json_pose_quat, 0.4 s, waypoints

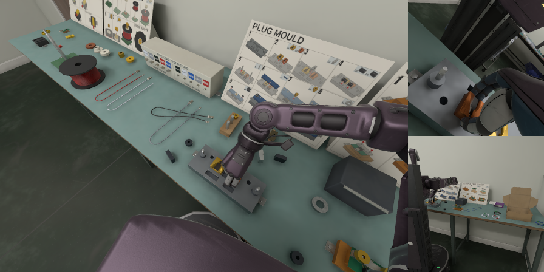R 295 2 46, 0 0 -100, -97 24 0, 33, tips 13 17 104, 20 62 105, 5 62 105, -8 35 47, -18 35 43. Base. Camera 116 26 498, 50 22 -83, 40 -92 0
{"arm": {"position": [0.295, 0.002, 0.046], "rotation": [0.002, -0.615, 0.788, 0.000], "gripper": 0.033, "thumb": [0.013, 0.017, 0.104], "index": [0.020, 0.062, 0.105], "middle": [0.005, 0.062, 0.105], "ring": [-0.008, 0.035, 0.047], "little": [-0.018, 0.035, 0.043]}, "base": [0.000, 0.000, 0.000]}

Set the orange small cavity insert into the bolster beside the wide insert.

{"arm": {"position": [0.295, 0.002, 0.042], "rotation": [0.003, -0.615, 0.789, 0.000], "gripper": 0.036, "thumb": [0.013, 0.014, 0.104], "index": [0.020, 0.064, 0.105], "middle": [0.005, 0.064, 0.105], "ring": [-0.008, 0.034, 0.048]}}
